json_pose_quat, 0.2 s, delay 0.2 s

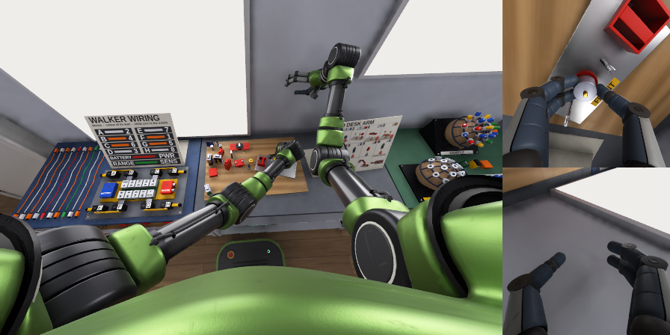R 767 -251 1100, 47 68 -56, -8 67 74, 62, tips 0 -40 145, 12 39 146, -12 39 146. L 566 -202 773, 1 1 -100, 98 21 1, 22, tips 0 20 145, 12 -19 145, -12 -19 145. Base. Camera 101 -8 1583, 49 -4 -87, -8 -100 0
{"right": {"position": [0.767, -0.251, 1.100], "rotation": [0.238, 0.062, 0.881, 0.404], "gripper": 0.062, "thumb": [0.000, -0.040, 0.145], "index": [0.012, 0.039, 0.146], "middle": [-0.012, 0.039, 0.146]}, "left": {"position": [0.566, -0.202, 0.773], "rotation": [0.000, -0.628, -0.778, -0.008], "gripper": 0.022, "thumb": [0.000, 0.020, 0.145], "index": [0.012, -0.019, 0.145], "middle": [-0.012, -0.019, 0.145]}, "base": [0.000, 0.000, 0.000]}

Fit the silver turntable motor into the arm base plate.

{"right": {"gripper": 0.037, "thumb": [0.000, -0.027, 0.145], "index": [0.012, 0.026, 0.146], "middle": [-0.012, 0.026, 0.146]}, "left": {"gripper": 0.021, "thumb": [0.000, 0.021, 0.145]}}
